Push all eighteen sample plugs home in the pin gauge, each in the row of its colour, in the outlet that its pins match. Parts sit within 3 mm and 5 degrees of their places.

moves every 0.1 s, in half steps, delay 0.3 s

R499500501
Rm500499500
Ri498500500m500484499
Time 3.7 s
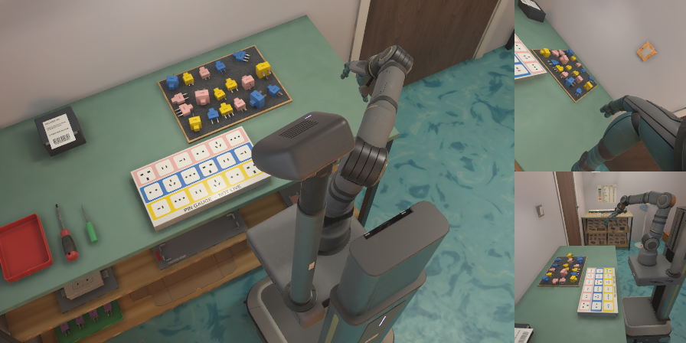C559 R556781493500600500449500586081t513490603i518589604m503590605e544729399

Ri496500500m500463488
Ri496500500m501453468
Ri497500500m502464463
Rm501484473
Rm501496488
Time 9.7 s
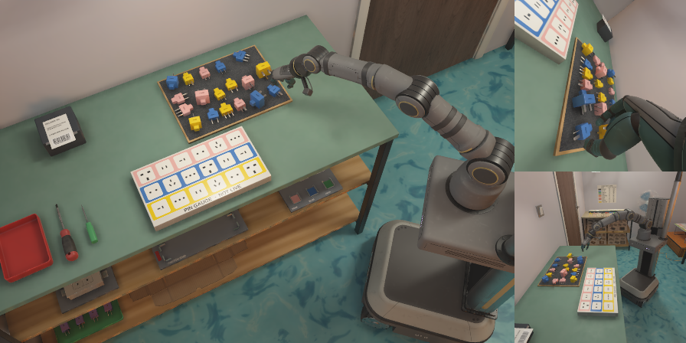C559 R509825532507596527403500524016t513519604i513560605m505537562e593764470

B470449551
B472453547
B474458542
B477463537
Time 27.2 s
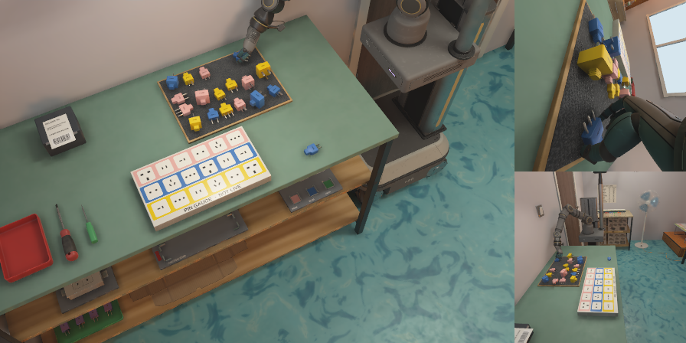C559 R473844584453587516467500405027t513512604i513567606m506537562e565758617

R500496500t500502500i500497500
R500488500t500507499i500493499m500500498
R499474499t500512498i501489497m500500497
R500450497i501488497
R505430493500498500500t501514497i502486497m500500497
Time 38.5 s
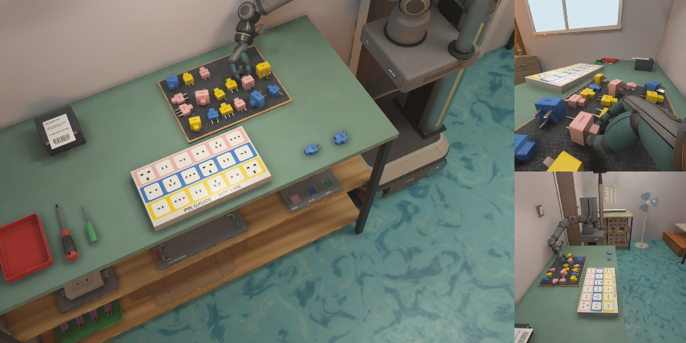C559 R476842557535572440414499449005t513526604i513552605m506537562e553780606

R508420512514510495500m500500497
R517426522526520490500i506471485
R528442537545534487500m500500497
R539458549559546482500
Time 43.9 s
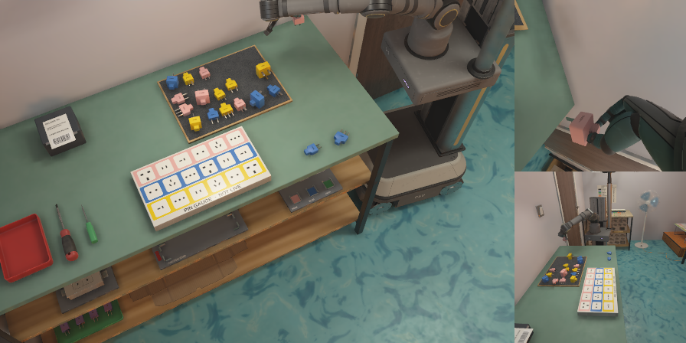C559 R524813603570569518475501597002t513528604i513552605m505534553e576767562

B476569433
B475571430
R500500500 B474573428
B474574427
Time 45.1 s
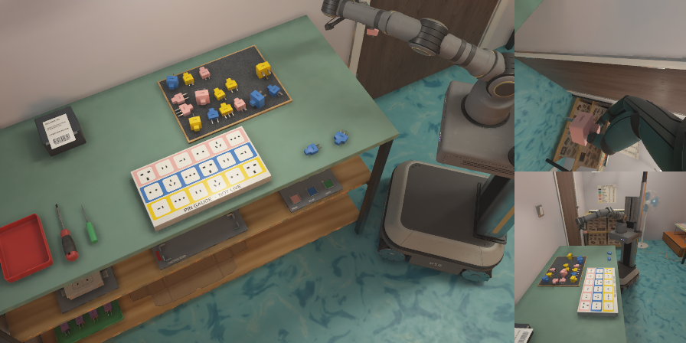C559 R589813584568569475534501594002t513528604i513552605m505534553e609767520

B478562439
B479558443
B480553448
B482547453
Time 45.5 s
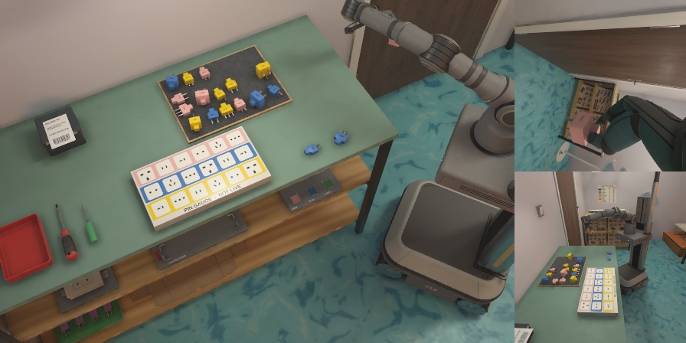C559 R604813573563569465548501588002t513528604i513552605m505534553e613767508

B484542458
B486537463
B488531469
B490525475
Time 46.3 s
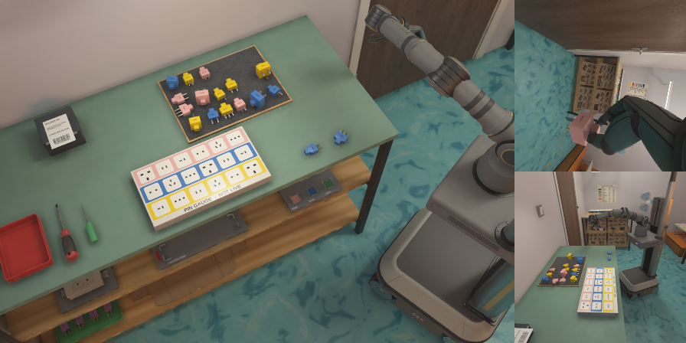C559 R621813554554569452567500575002t513528604i513552605m505534553e615767488

B502506499
B503512497
B505517496
B507522494
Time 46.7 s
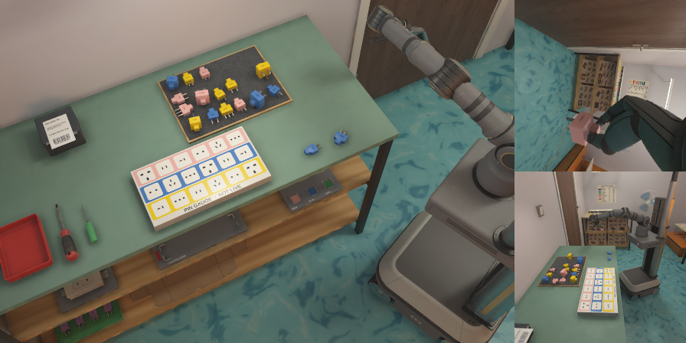C559 R622813552553569451568501573002t513528604i513552605m505534553e615767485

B508528493
B509533492
B511538491
B513542489
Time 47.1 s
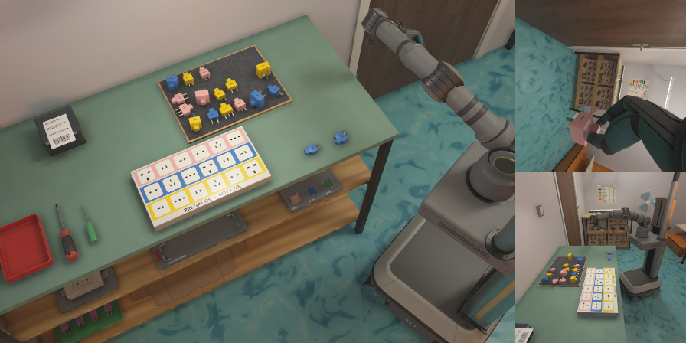C559 R617813549552569450569501573002t513528604i513552605m505534553e610767483

B514547488
B515551487
B516556487
B518559486
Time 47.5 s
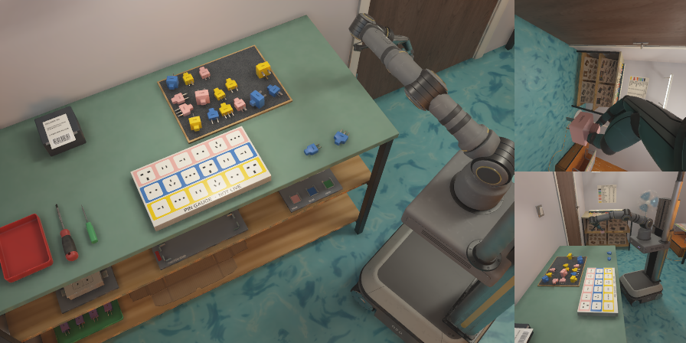C559 R606813542551569449571501571002t513528604i513552605m505534553e598767477

B519563484
B520565483
B520569483
B521571483
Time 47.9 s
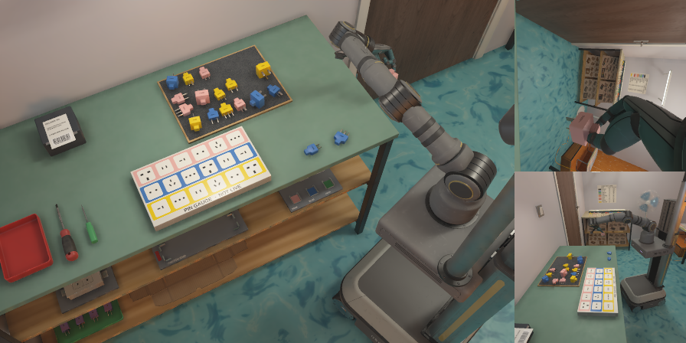C559 R587813532549569446574501568002t513528604i513552605m505534553e575767465

B522573482
B523575481
B523576481
B523578481
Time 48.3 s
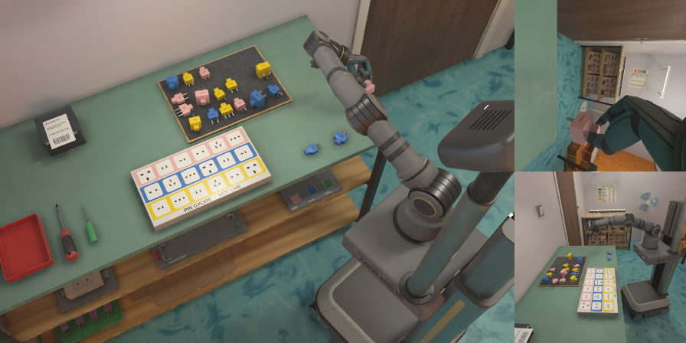C559 R570813522546569444577501564002t513528604i513552605m505534553e558767458

B524578481
B524579480
B524578480
B523578480
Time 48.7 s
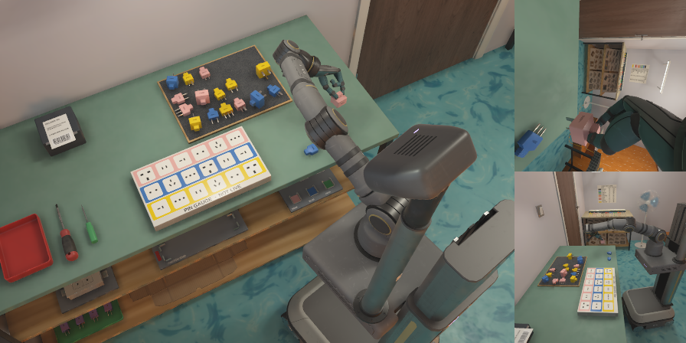C559 R547813511543569442580501560002t513528604i513552605m505534553e532767448

B523577481
B523576481
B523574482
B522572482
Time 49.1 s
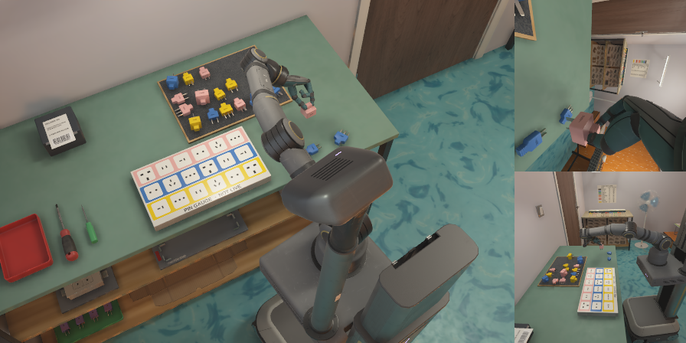C559 R523813502540569440583501556002t513528604i513552605m505534553e504767439

B521570483
B520568483
B519565484
B518561485
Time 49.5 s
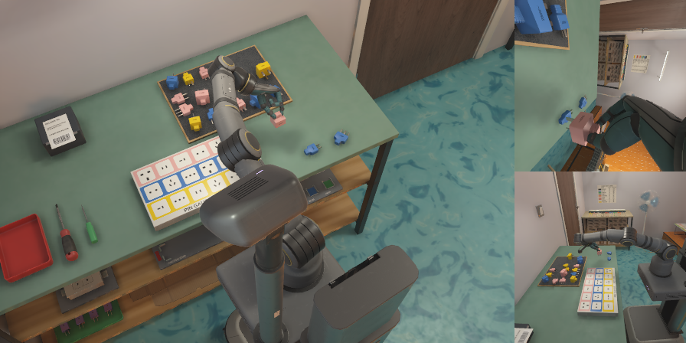C559 R497813493537569438586501551002t513528604i513552605m505534553e472767431

B517557486
B516554486
B515550487
B514546489
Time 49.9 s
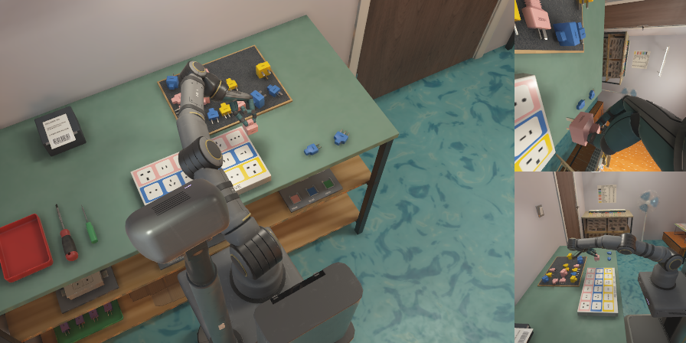C559 R477813487534569436588500547002t513528604i513552605m505534553e449767426

B512541490
B511536491
B509531492
B508526494
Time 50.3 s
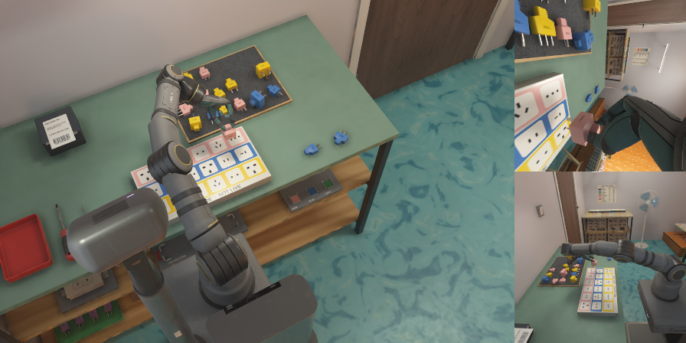C559 R464813484532569435589500545002t513528604i513552605m505534553e436767424

B506521495
B504515496
B502510497
hold
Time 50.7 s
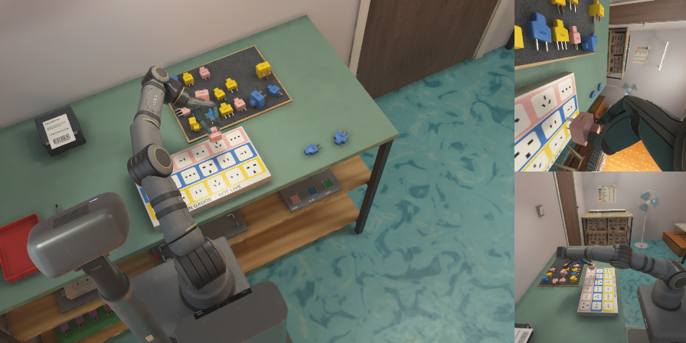C559 R454813482531569434590500543002t513528604i513552605m505534553e424767422

hold
hold
R507512507503498500500
R510524518506496500500
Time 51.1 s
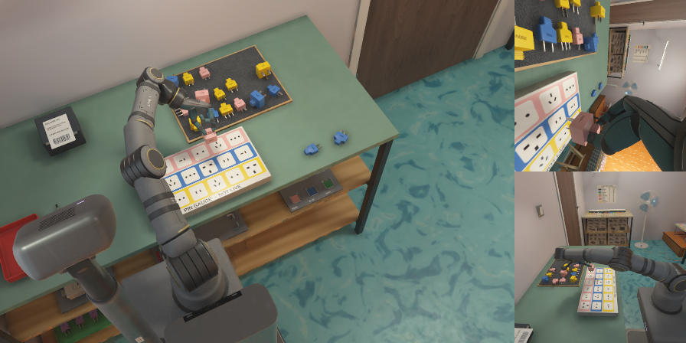C559 R451813481530569434591500542002t513528604i513552605m505534553e420767422

R518540529511492501500
R522548534514490501500
R518552529
R512548519508494500500
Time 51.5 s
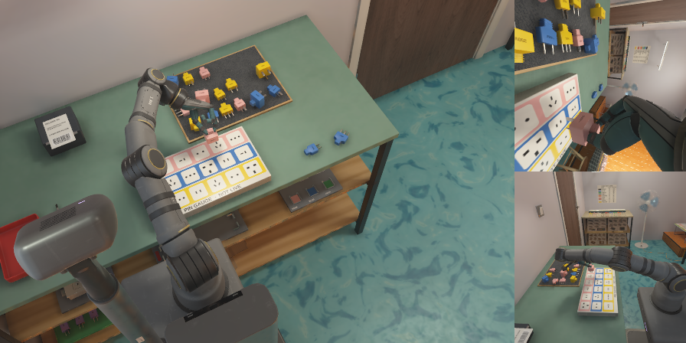C559 R453816483531571437590499544002t513528604i513552605m505534553e420768422

R505538509
R503528503
R501516501
hold
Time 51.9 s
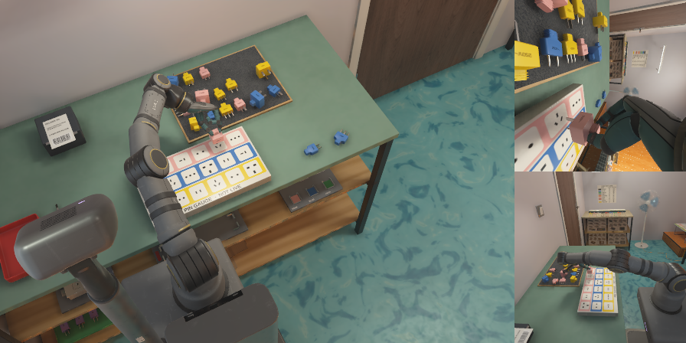C559 R455823487533574441588497547002t513528604i513552605m505534553e421771424

hold
R501500499
hold
hold
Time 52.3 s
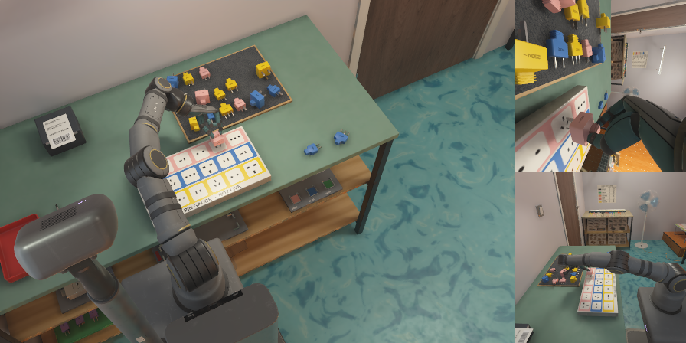C559 R456826487534574442588497547002t513528604i513552605m505534553e420772424

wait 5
R497500500
R497502500
R496506501499502501500
R499508501
R500512500
R500512500500500500500
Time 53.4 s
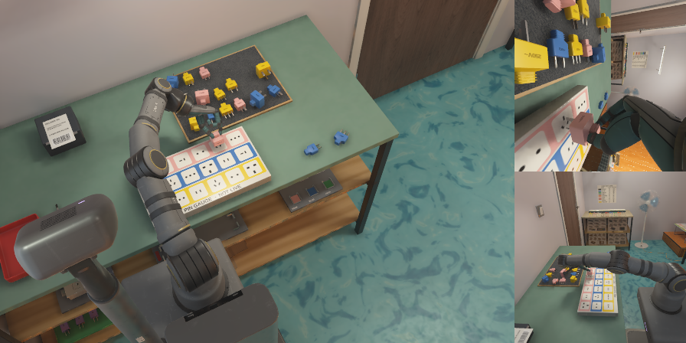C559 R455826487534574442588497547002t513528604i513552605m505534553e420772424

R500512500
R500512500
R500510500
R500508500
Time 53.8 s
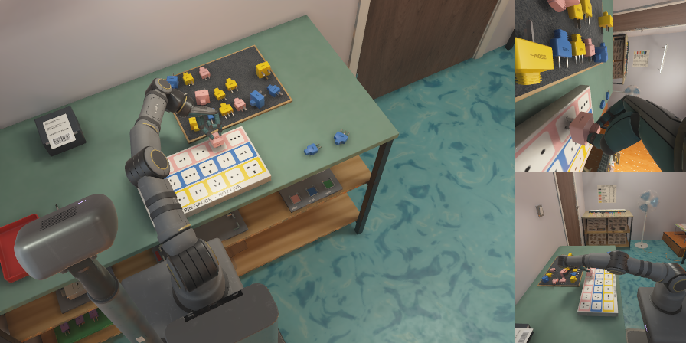C559 R455828487533574441588498547002t514528604i513552605m505534553e421773424

hold
hold
hold
R500508500
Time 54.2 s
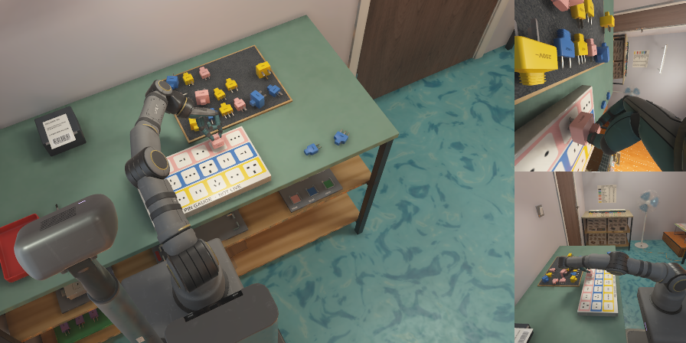C559 R455830487533574441588497547002t513528604i513552605m505534553e420774425

R503514500
R503520500
R501524499
R499526499
R497528500
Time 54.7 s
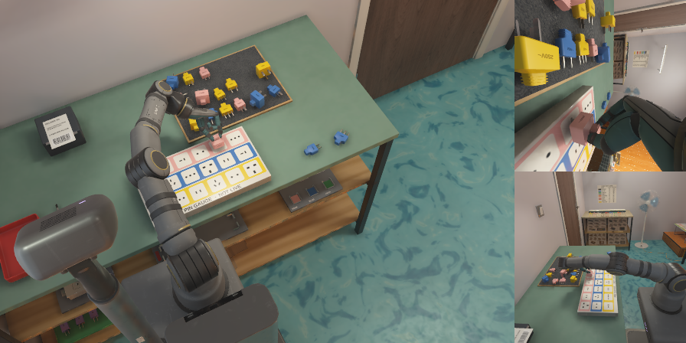C559 R455831487533574442588497547002t513528603i513552605m505534553e421775425

R497526500
R497522500
R500514500
R500506500
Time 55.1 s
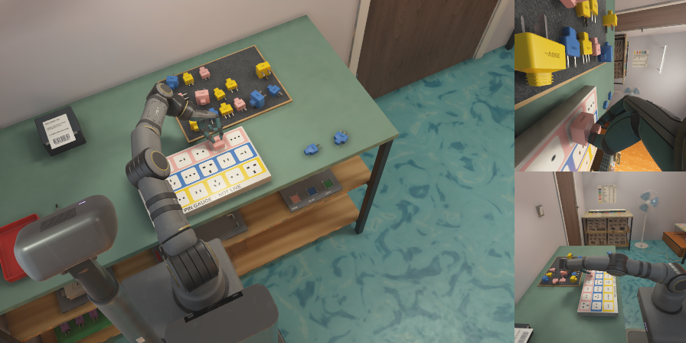C559 R455833487534574442588496547002t512529603i513552605m505534553e420776425

R500500500
R501494501
Ri505474488
R501492501
R500494500
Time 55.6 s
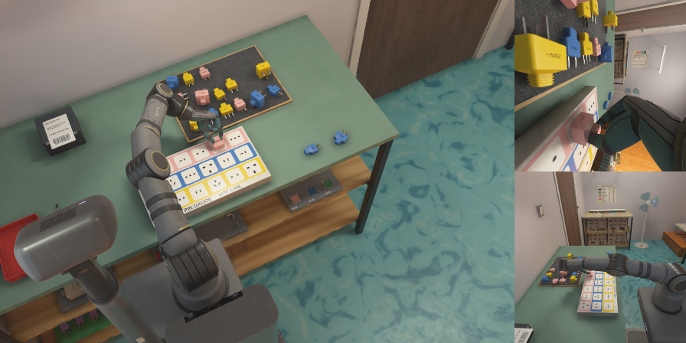C559 R455833487533574442588497547002t512529603i513552605m505534553e420776425

hold
hold
hold
R501496501t501515494i502486495
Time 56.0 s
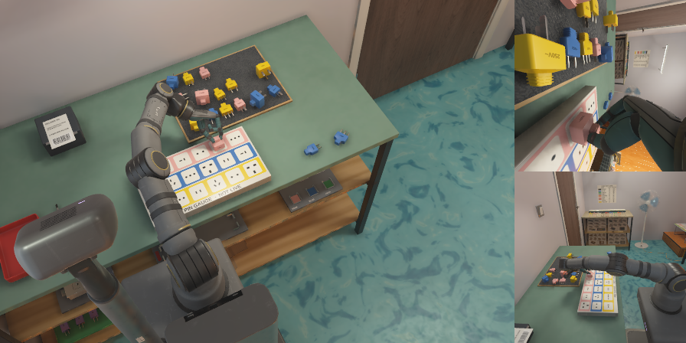C559 R455832487533574441588498547002t513529603i513553605m505534553e420775425

R501498501t499500500i500499500
Rt500499500i500501500
R500494500t500499500i500502500
R500486500t500499500i500502500
R500476500501500501500t500498500i500502500
R497464503513502505500t500493500i500505500m500501504
R491458505526504511500i500504500m500501506
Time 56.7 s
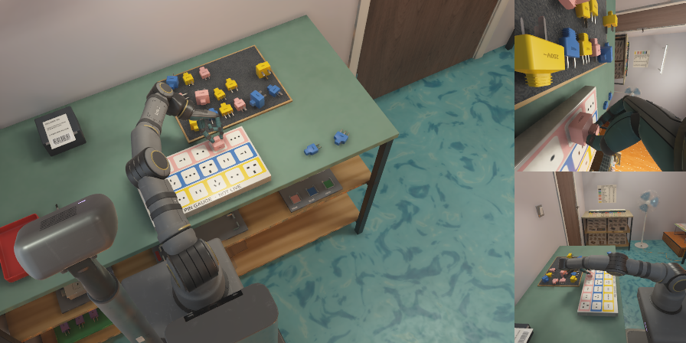C559 R455832487533574441588497547006t514526604i513555605m505534553e421775425

R482462510547506519500m500501506
R474472513568510527500m500501504
R468484515582512534500t499500500m500502503
R465490518590514537500
